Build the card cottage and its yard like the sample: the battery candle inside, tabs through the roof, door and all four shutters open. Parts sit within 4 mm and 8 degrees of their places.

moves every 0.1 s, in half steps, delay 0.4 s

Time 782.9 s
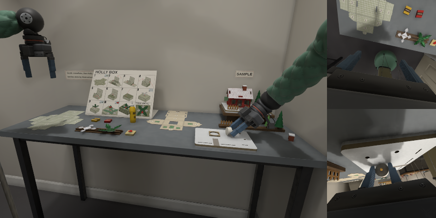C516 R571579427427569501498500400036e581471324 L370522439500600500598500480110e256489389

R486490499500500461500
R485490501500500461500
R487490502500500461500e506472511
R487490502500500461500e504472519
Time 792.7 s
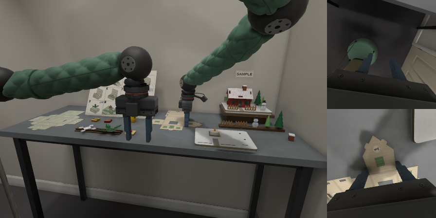C516 R531586470500600500481500402076e561472361 L481560370500600500598500481050e359523398

R495440493
R496422489
R489424473e520470490
R478440447e528472475
R467462422e530484461
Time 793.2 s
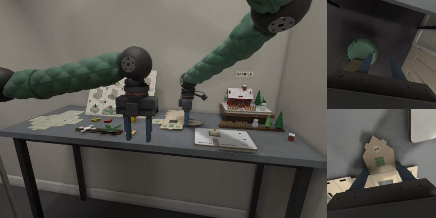C516 R530582470500600500481500402076e563471360 L481560370500600500598500481050e359523399

R462484405e530496453
R459496398e528498451
R458498396e524502454
R456498395e524498454
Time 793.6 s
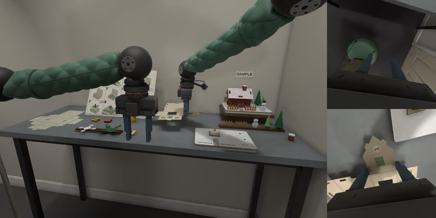C516 R528568462500600501481501402076e570463355 L481560370500600500598500481050e359522398

R454498393
R454498393
R456498395
R461498409e513500466
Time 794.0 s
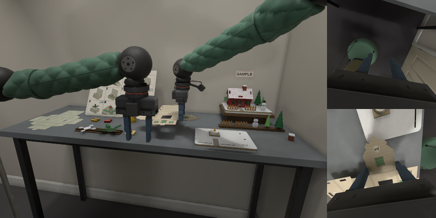C516 R518568438500600500481501402076e579460339 L481560370500600500598500481050e359522398

R471498431e509498477
R482496458e504498489
R489498482
hold
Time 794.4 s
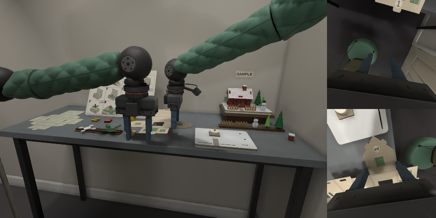C516 R510568419500600500481500402076e583460331 L481560370500600500598500481050e359522399

R498498498
hold
hold
hold
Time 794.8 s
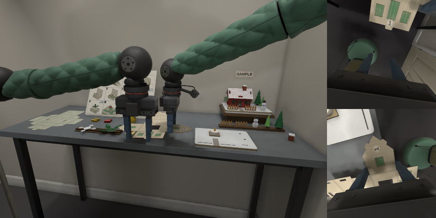C516 R507568411500600500481500402076e584460327 L481560370500600500598500481050e359522399

R496496497
hold
hold
hold
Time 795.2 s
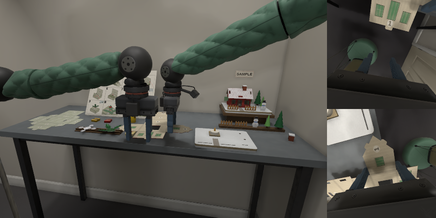C516 R507568411500600500481500402076e584460326 L481560370500600500598500481050e359522399

R496520499
R496546497
R498564498
R498566500
R498558498
R496540499e487520516
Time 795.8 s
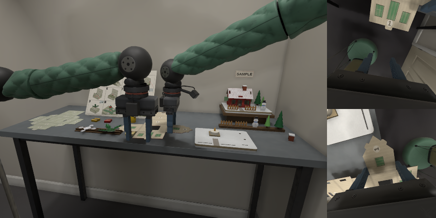C516 R507569411500600500481500402076e584460327 L481560370500600500598500481050e359522399

R496518499
R498502500500500498512
hold
R498500498500500500500
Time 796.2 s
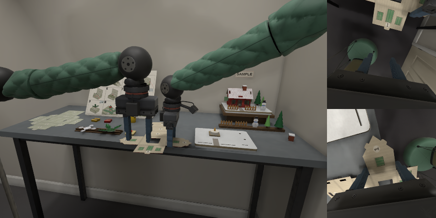C516 R507584411500600500481500402076e580468329 L481560370500600500598500481050e359522399

hold
R498496498
R498482498
R497468504 L498498502
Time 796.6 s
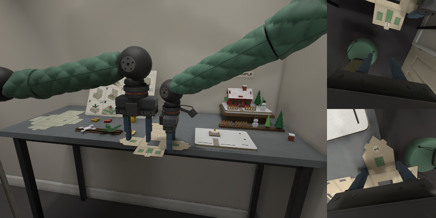C516 R507586411501600500481500402088e580468330 L480560370500600500598500481050e359522399

R488472520 L501498516
R477486542 L505502536502500500500
R466494569e466516567 L510514561e508480520
R460496588500500500492e457518581 L515528578e508478522
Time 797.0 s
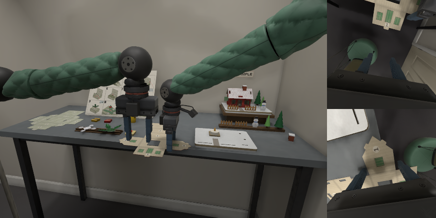C516 R507584411500600500481500402088e581467329 L481560370500600500598500481050e359522399

R455494599e448522585 L515534587e509480518
R457498591e448524577 L515534578e512486513
R469506563 L510526559e512490511
R481516533 L507518538e511492506
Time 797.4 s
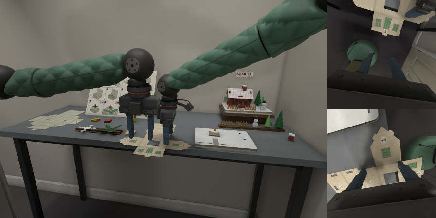C516 R502581422500600500481500402088e575469340 L483563380500600501598500481050e359519402

R492512511 L504508519
R498504500
R498508498
R498516500 L496496499
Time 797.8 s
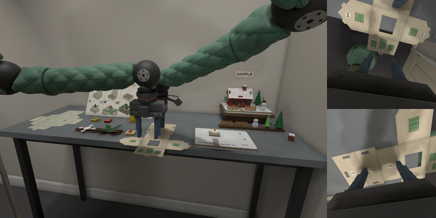C516 R495582438500600500481500402080e568472350 L486570394500600500598500481050e360517404

R498512500
hold
hold
hold
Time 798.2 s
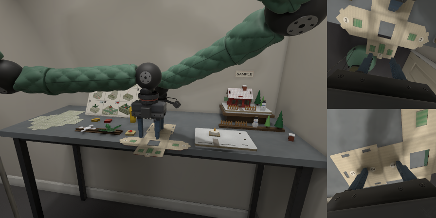C516 R495585440500600500481500402080e567474352 L486571397500600501598500481050e360517404

hold
hold
L498510500
L498526500
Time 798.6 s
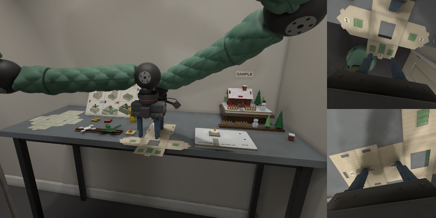C516 R495585440500600500481500402081e566474352 L486571397500600501598500481050e360517404

L498540500
L496544499
L496538499
L498532502
L498528502
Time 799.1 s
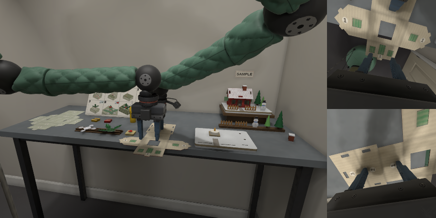C516 R495585440500600500481500402081e566474352 L486575397500600501598500481050e360518403

L498526498e507502497
L498528498
L498524500
L498516498
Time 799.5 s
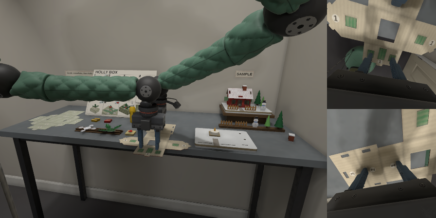C516 R495585440500600500481500402081e566474352 L486583398500600500598500481050e360520401

L498506498498500500510
hold
hold
hold
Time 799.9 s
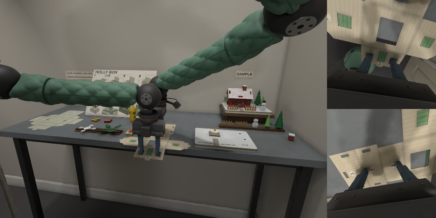C516 R495585440500600500481500402081e566474352 L486589398500600501598500481050e360521399

L498496500500500500490
L498496500502500500490
L498498500502500500490
hold
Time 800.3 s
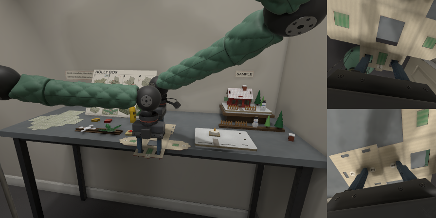C516 R495585440500600500481500402081e566474352 L486590398500600500598500481060e360522399

L498494498
L498480498
L498468500
L498460500
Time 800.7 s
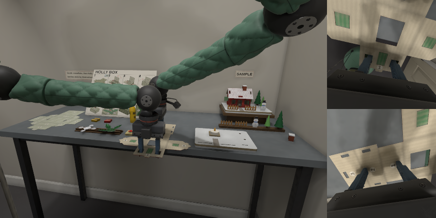C516 R495585440500600500481500402081e566474352 L486590398500600500598501481049e361521399

L500462498500500500503
L516476499
L535492499e541490500
L544500497e551490498
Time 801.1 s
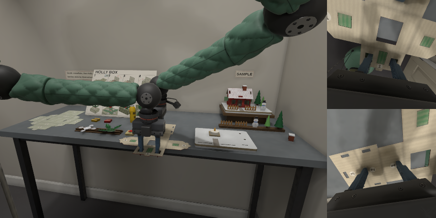C516 R495585440500600500481500402081e566474352 L486586398500600501598501481049e360520400

L540504496500500500505
L525518497
L506532499500500498500
L498524500
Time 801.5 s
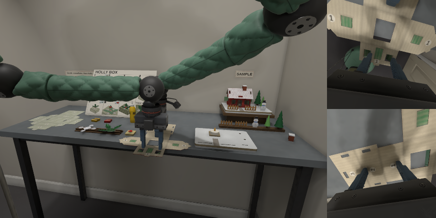C516 R495585440500600500481500402081e566474352 L491582397499600500598501481052e367519401

L496510499
L492508500
L485516501
L488512500
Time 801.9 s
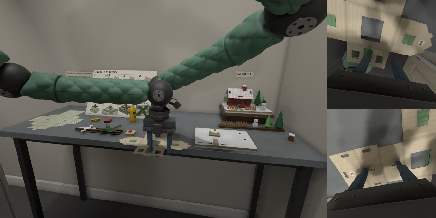C516 R495585440500600500481500402081e566474352 L496586397500600500598501481058e370520399

hold
L503494495
R498510500 L510490492
R498502502 L508490489
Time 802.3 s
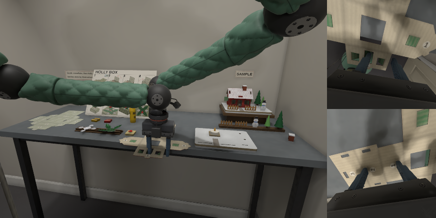C516 R495585440500600500481500402081e566474352 L494590397500600500598500481057e368521398

R496494499 L501494486
R492492480 L492496470
R488492457 L487496453e500506492
R487494444 L487496442
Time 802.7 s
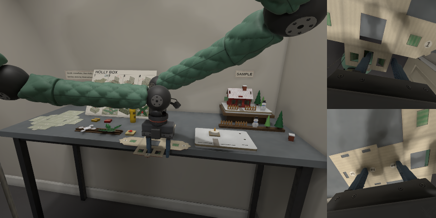C516 R495585440500600500481500402081e566474352 L495589397500600500598500481057e369521398

R488496447e509500484 L488496449
R492508468e501504496 L492498468
R498516489 L496498491
L499492506
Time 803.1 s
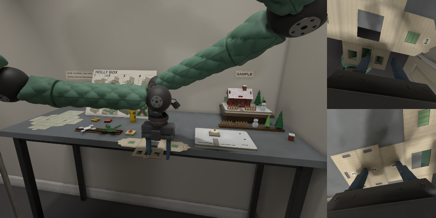C516 R494585436500600500481500402080e568474350 L494589391500600500598500481057e368522396

R498512500 L500482510
L500462508
L500450502500502500500
L500462498505514503500
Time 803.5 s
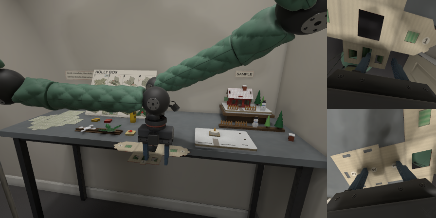C516 R492585429500600500481500402080e570474347 L493588384500600501598500481057e367524395

L503482496511526508500e530470522
L507490495513532509500e538466524
L507492495513534509483e538468522
L505494495513536509500e535470519
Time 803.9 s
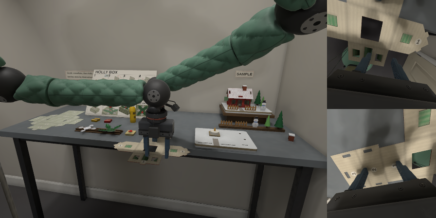C516 R492585429500600500481500402080e570474347 L493581385500600501598500479057e368521397

L507492497513534509500
L507490497513534509500
L506492499513534509500
L508492502514536509500
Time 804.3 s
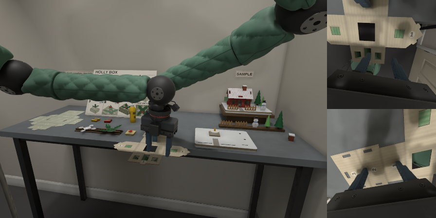C516 R492585429500600500481500402080e569474347 L495579385495599509591508460057e373516401

L509492504514534509500
L509492504513534509500e537464518
L510494510513534509500
L512492513513534509500
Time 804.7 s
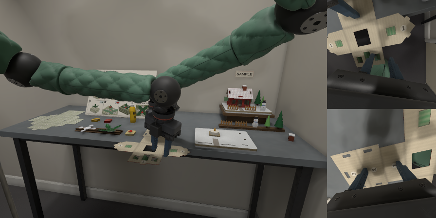C516 R492585429500600500481500402080e569474347 L496578384493598520577518439040e379510405

L511492515513534509500
L513492517513534509500
L513494519513534509500
L516494524513534509500e529460516
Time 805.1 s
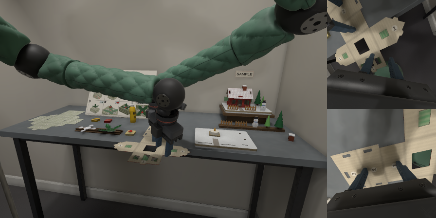C516 R492585429500600500481500402080e569474347 L499577386493595532558530424040e385503409

L515494526514536509500
L517494528514536509500
L517494528513534509500
L517494528513534509500
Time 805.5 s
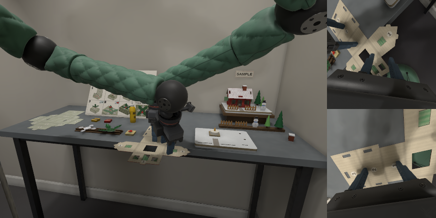C516 R492585429500600500481500402080e569474347 L503576390497590543533542415040e392494413

L515494527513534507500
L515494526513532509500e520464510
L514494523511528506500e521466508
L508496512507518504500
